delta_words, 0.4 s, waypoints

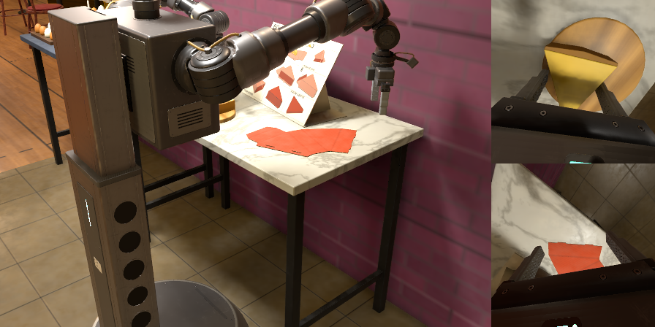R 394 566 1479, 0 100 0, -2 0 -100, 110. L -114 664 1761, 0 100 0, -79 0 -61, 84. Base. Camera 1497, -1 46 89, 100 2 0

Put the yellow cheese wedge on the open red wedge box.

R right 0 L right 0 close 5
